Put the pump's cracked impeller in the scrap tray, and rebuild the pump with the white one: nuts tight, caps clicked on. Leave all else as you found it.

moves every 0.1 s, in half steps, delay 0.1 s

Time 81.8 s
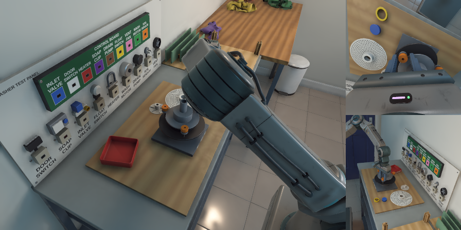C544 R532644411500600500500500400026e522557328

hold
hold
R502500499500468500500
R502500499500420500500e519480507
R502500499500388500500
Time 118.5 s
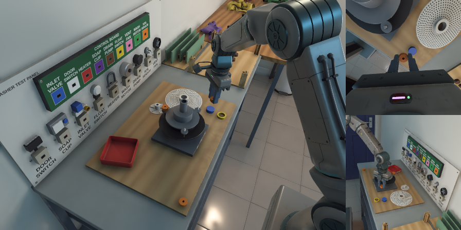C544 R549647427500600500472500596024e559542353

R557558580502544499500
R550560570502544499500
R543564558500544500500
R528554539501534502500e498554537
R511536517e495530518
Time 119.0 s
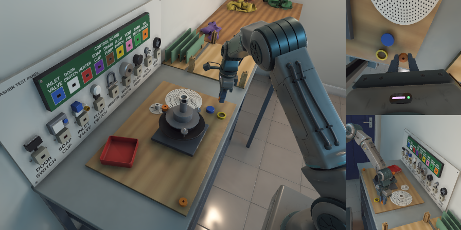C544 R563663446500600499513501599024e561560370

R501518502
hold
hold
R499500498500500500510
hold
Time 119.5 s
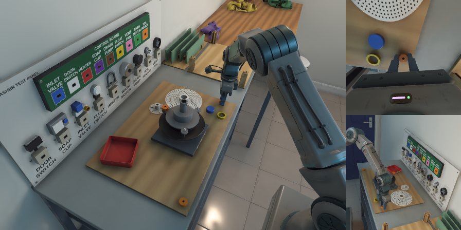C544 R565668448500600500520500598024e561564373

hold
R500488500
R500468500
R487452492500528500500
R467446479500572500500
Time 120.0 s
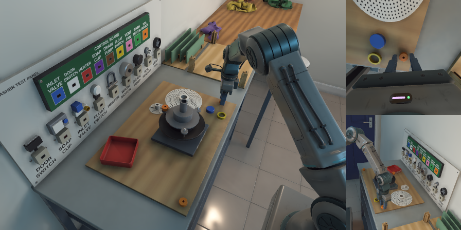C544 R564666448500600500520500598034e561562372

R442448466500600500500
R426450455500608500500
R418454451498610501500e430484440
R417456449498610501500e431490438
R417458449498608501500
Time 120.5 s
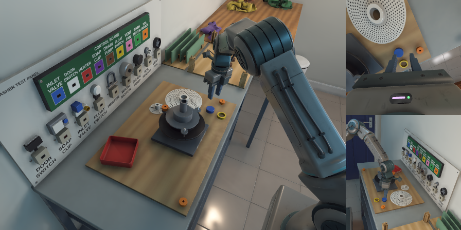C544 R550652439500600501586500551034e548556359

R416458447498608501500
R417458449498610501500
R417458449497610499500
R417458449499610498500e447508437
R416458447500610500500e447512437
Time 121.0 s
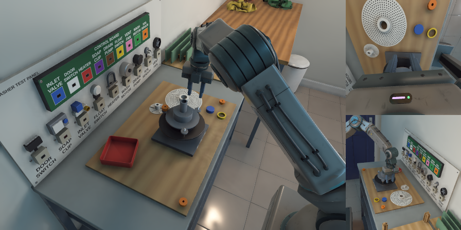C544 R527641426500600500590500456034e533554342

R413464447500610500500e451514439
R413472447498610501500e456518443
R423494452498610501500e457528452
R437522462500610500500e459540462
R461540477500610500500e460546476
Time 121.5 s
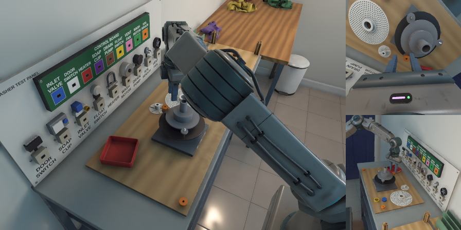C544 R505633412500600500512500401034e520558327

R485548491500610500500e466546489
R499544498500610500500e472544494
R501536502501608502500e476542496
R501522502501582502500
R502510499500540500500
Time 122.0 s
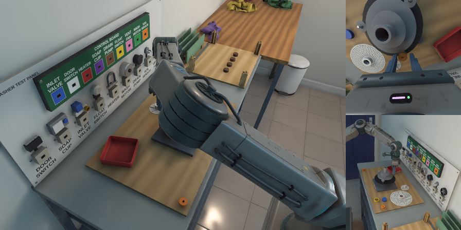C544 R500643409500600500423500436034e512570323

hold
hold
hold
R501500502
R501500502500500500465
hold
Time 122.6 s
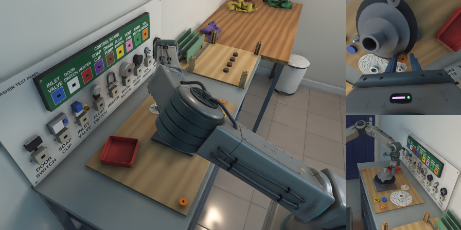C544 R500645409500600500413500451034e511572323

hold
hold
hold
R500500500498470501500
R500500500498422501500
R500500500500392500500e516474506
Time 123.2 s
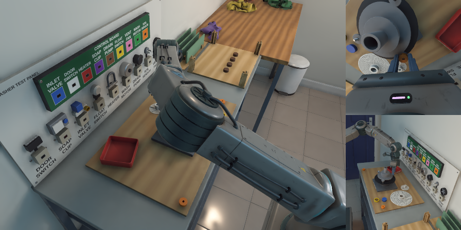C544 R501645410500600500417500444025e511571323

R500500500500382500500
R500500500500382500500
R500500500500382500500e519474511
R499500498500382500500
R499498498500380500500
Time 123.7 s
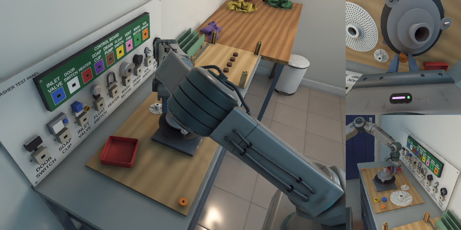C544 R501645410500600500505500400025e516564326

R499498498500380500500e522474512
R499498498500382500500
R499498498500382500500
R501498497500380500500
R501498497500380500500e527476516
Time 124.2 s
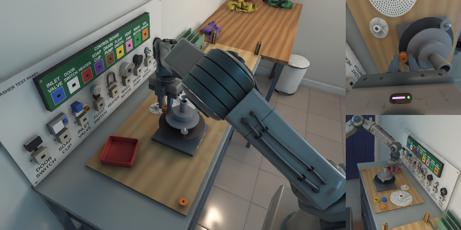C544 R501645410500600500591500458025e522557329

R501498497500382500500
R502498499500382500500
R502498499500382500500
R502498499500382500500e525484517
R502498499502382499500
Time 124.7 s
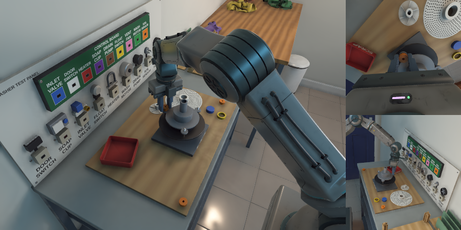C544 R500645410500600500580500560025e530551334

R502498499502380499500
R502498499502380499500
R502498499502382499500
R502498499500382500500e525488517
R502498499500382500500
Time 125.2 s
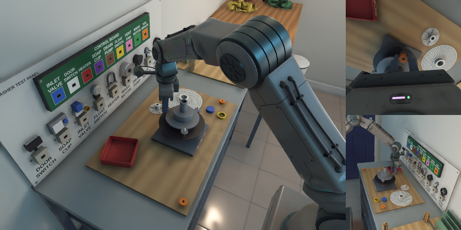C544 R500645410500600500484500599025e537547340

R502498499501382502500
R500496500501382502500
R500496500501382502500
R500496500501412502500
R500496500501458502500
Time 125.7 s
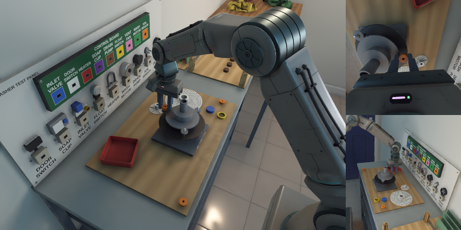C544 R500645409500600500405500533025e545545345

hold
hold
R500496500501500502510
hold
hold
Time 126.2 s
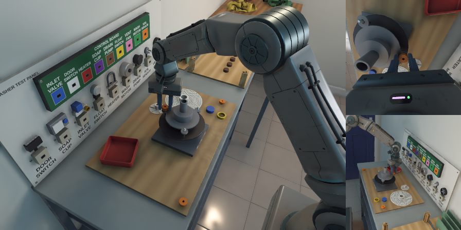C544 R500645409500600500401500514035e546545346

hold
R500502500500512500500
R500500500500554500500e481504486
R500500500500598500500
R500500500500620500500
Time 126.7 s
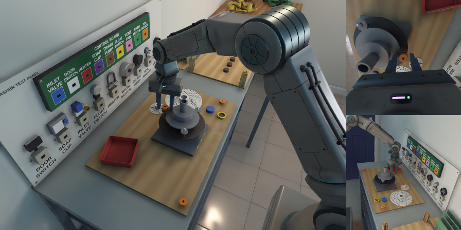C544 R501644410500600500405500530035e545545345

R502502499498624501500
R500500500498624501500
R500500500500622500500e466512477
R500500500499622498500
R499500498500624500500
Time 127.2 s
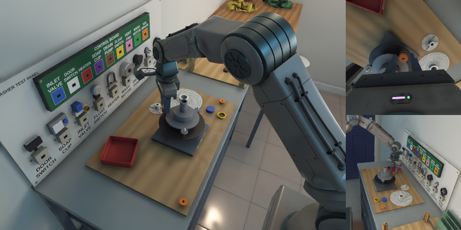C544 R501644410500600500484500599035e537547339

R500500500500624500500
R502500499498622501500e469518477
R500502500498622501500
R500500500500624500500
R500500500500624500500
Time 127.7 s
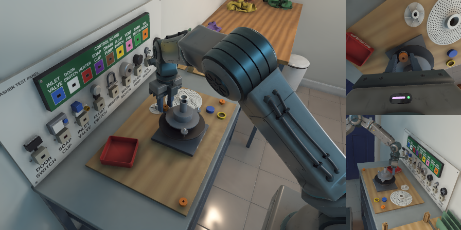C544 R501645409500600500582500557035e529551333

R500500500500624500500e469524482
R500500500498622501500
R500500500498622501500
R500500500500624500500e472530482
R500502500500624500500
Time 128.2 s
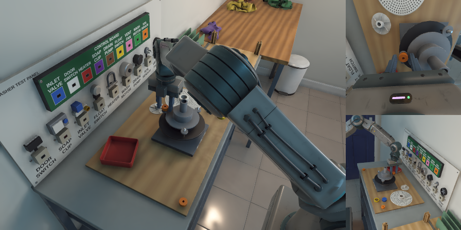C544 R500644409500600500587500450035e522557329

R499502498500622500500
R503500501500612500500e476526489
R501500502500570500500
R498500501500524500465
hold
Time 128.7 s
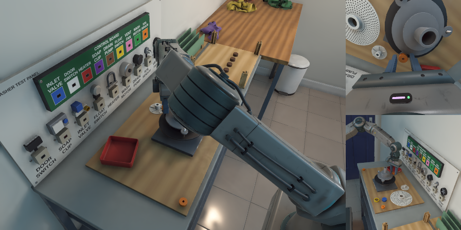C544 R500645410500600500508500400035e516564325

hold
R502500499500500500500
R502500499500490500500
R502500499500446500500
R502498499500400500500
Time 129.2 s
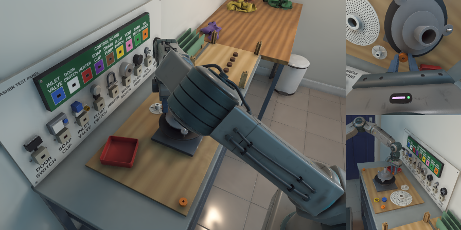C544 R500645410500600500514500401024e516564325

R502498499500378500500e523474514
R502498499500376500500
R502498499500376500500
R502498499500376500500
R500498500500376500500e527478516
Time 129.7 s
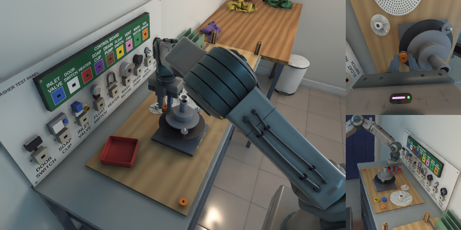C544 R500645409500600500594500466024e522557329

R500498500500376500500
R500498500500376500500
R500498500500378500500
R500498500500378500500e525482517
R500498500501376502500
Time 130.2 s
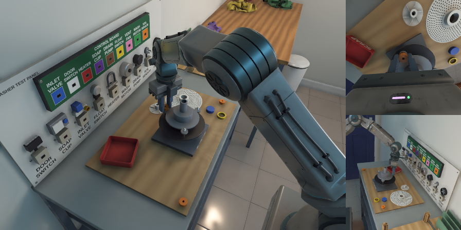C544 R501645409500600500571500570024e530551334

R500498500501376502500
R500498500500376500500
R500498500502376499500
R500498500503376501500e525490517
R500498500501378502500
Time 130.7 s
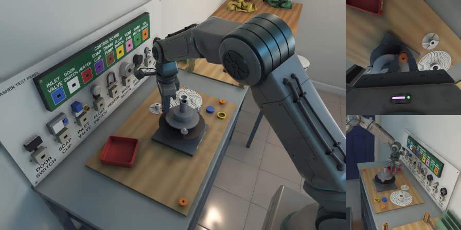C544 R501645410500600500467500594024e538547340

R499496498501378502500
R499496498501376502500
R499496498501388502500
R499496498501432502500
R501496497501474502500
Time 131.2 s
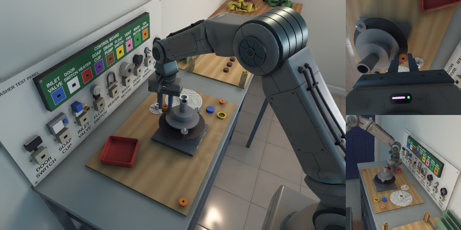C544 R500645410500600500402500519024e545545345

hold
hold
R502498499500500500500
hold
hold
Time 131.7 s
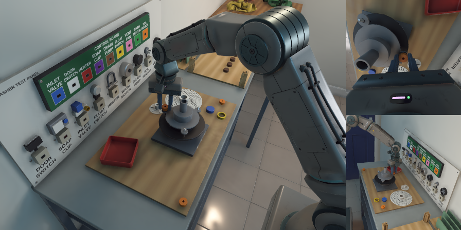C544 R500645410500600500401500513024e546545346

hold
R500500500500500500500
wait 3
R502500499500500500510
hold
hold
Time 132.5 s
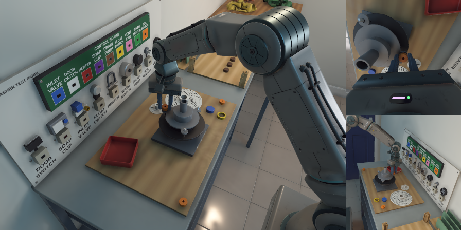C544 R500645410500600500401500513026e546545346

hold
R498500501500502500500
R500498500500538500500
R499498498500588500500
R499498498500616500500
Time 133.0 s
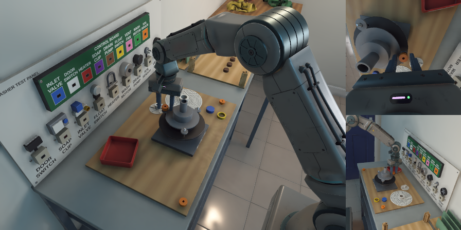C544 R501644410500600500405500531034e545545346

R499500498500622500500
R500500500498624501500e470508476
R500500500498624501500
R500498500500622500500
R500500500500622500500
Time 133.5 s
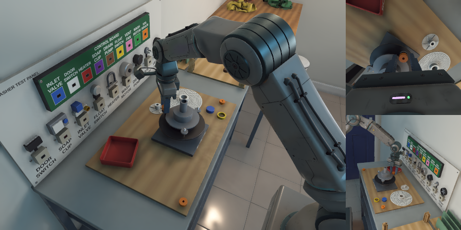C544 R500644410500600500487500599034e538547340

R502500499500624500500
R500500500500624500500e466518477
R500500500500624500500
R500500500500622500500
R500500500498622501500
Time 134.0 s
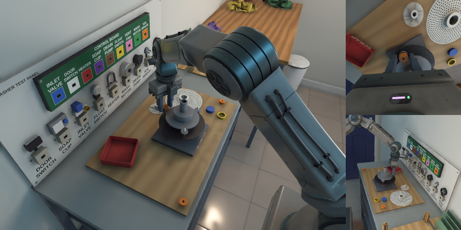C544 R500644409500600500584500555034e531551334

R500500500498624501500e469524482
R500500500500624500500
R500502500500622500500
R502502499500622500500
R500500500498624501500e470528484
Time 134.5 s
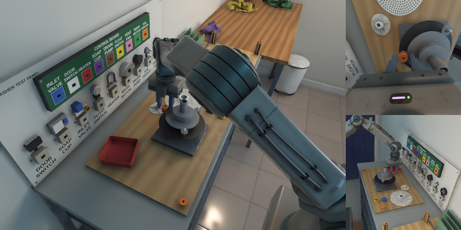C544 R500644409500600500586500448034e523556329

R500500500498624501500
R500500500500622500500
R500500500500588500500
R500500500500540500466
hold
